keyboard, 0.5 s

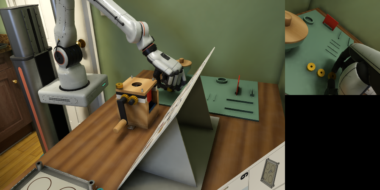R 97 437 867, -1 100 1, 91 1 -41, 9, tips 24 45 155, 25 86 156, 9 64 89, -15 60 80, -31 59 72. Base. Camera 463, -3 46 89, 100 6 0

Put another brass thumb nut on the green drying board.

> f17 x9 thumb -1 -2 1 index -1 2 1
